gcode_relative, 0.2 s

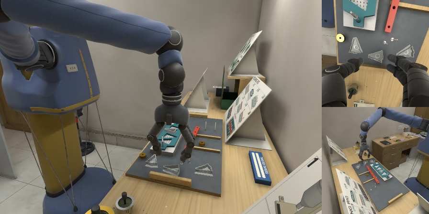R 847 -380 90, -1 1 -100, 100 9 -1, 63, tips 0 -44 177, 15 42 178, -15 42 178. Base. Camera 994 -902 428, -31 90 -31, 95 32 -2

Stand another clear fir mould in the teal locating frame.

G91 G1 X0.3 Y-2.0 Z-14.8 A0.0 B0.0 C0.0 S64.2
